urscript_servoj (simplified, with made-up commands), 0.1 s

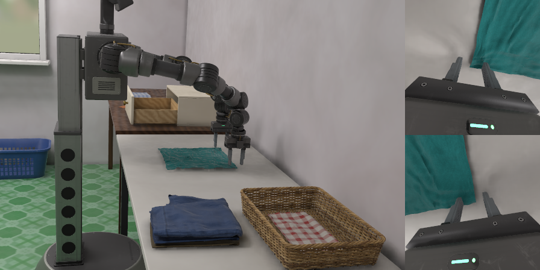R joints 84 11 -124 53 -58 15 -131, 632 -213 31, -1 0 -100, 100 -1 -1, 46. L joints 82 -9 -132 35 -56 27 -125, 641 84 31, 0 0 -100, -100 1 0, 46. Torso joints 758. Base. Camera -23 -2166 666, 24 94 -24, 97 -23 6
right: servoj([1.4638, 0.1902, -2.1561, 0.9334, -1.0120, 0.2576, -2.2855])
right: rq_move(148)
left: servoj([1.4243, -0.1612, -2.3120, 0.6120, -0.9852, 0.4703, -2.1754])
left: rq_move(148)
set_torso([0.758])
set_base([0.000, 0.000, 0.0000])

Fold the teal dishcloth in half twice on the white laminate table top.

right: servoj([1.4353, 0.1760, -2.1673, 0.8937, -0.9911, 0.2615, -2.2974])
left: servoj([1.3789, -0.2045, -2.3826, 0.5085, -0.9610, 0.5423, -2.1846])
set_base([0.000, 0.000, -0.0004])
